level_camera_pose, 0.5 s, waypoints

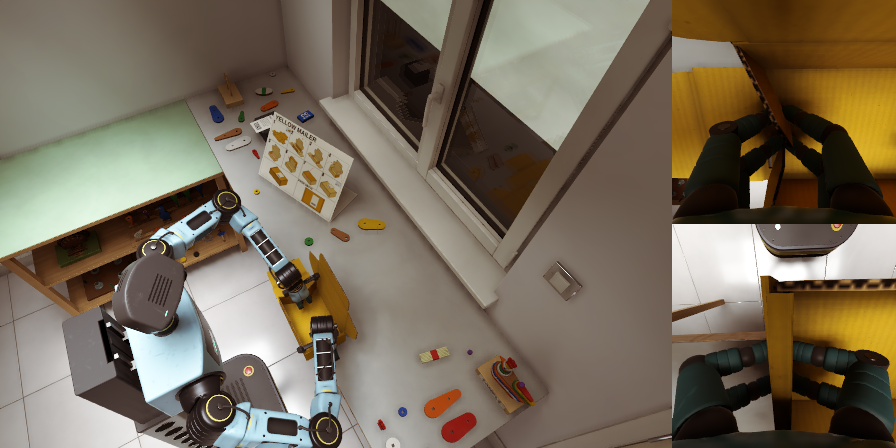R -42 1440 453, 0 100 0, -45 0 89, 5, tips 19 -11 106, 19 9 105, -19 9 106, -19 -11 106. L -122 1426 638, 15 99 8, 44 0 -90, 0, tips 20 5 130, 19 -10 129, -19 -8 129, -19 7 128. Base. Camera 2197, 0 83 56, 100 0 0
R490860363500600500455500589005t500500500i500500500m500500500r500500500 L469857410515599508544500410000t500500500i500500500m500500500r500500500 B500500500

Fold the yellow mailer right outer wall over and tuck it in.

R490859363499600503455497589000t500506497i500492495m500490493r500512493 L470857409516598508544500410000t499495498i500509496m500509496r500492497
